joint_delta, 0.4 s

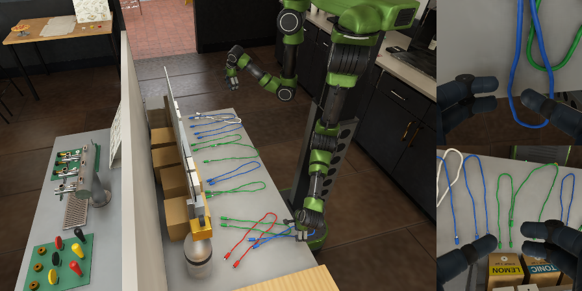R joints 38 -10 135 -18 -99 -145, 310 -416 351, 0 18 -98, -19 97 18, 23, tips 0 -21 129, 12 20 130, -12 20 131. L joints 57 -3 72 14 -106 20, 239 422 38, 0 0 -100, -21 -98 0, 22, tips 0 20 130, 12 -19 130, -12 -19 130. Torso joints 816. Base. Camera 761 1021 1229, -18 -73 -66, -97 26 -2

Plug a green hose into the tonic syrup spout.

R500500500500500500501t500500500i500500500m500500500 L494514452484529472495t500497500i500502500m500502500 B500500500
